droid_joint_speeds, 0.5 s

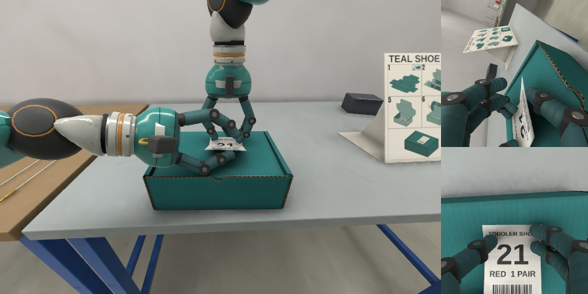R joints 110 22 -116 63 -56 60 -40, 537 -15 886, 1 0 -100, 1 -100 0, 39, tips 0 -29 146, 12 26 146, -12 27 147. L joints 39 47 -49 108 92 -20 -23, 450 -12 915, 33 -91 -26, -37 14 -92, 22, tips 0 22 148, 12 -17 147, -12 -17 146. Torso joints 483. Base. Head 0 32. Camera 197 0 1061, 85 0 -52, 0 -100 0

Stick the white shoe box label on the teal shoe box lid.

[-0.01, -0.01, 0.00, -0.03, 0.00, 0.01, -0.02, 0.64, 0.000, 0.007, -0.002, 0.000, 0.000, 0.000, 0.000, 0.000, 0.000, 0.00, -0.01, 0.00, -0.01, 0.02, -0.01, -0.02, 0.88, 0.000, -0.006, -0.004, 0.000, 0.000, 0.000, 0.000, 0.000, 0.000, 0.000, 0.000, 0.000, 0.000, 0.00, 0.00]
